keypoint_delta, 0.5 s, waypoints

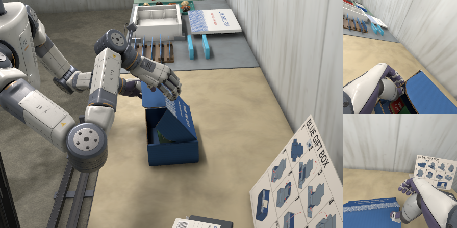R -46 580 1231, 20 90 39, 93 -4 -37, 62, tips 15 8 124, 21 85 126, 4 85 125, -13 86 122, -28 88 110. L -75 715 1451, 82 48 -30, -30 -8 -95, 0, tips 15 -38 124, 22 -53 126, 5 -53 126, -12 -46 120, -27 -49 109. Base. Camera 843, -2 48 88, 100 4 0

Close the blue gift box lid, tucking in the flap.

R515489667425512391436533457t500500500m500500500r500500500l500499500 L501502499498501498498501498t501485495i498512495m500508496r500500500l500500500 B500500500
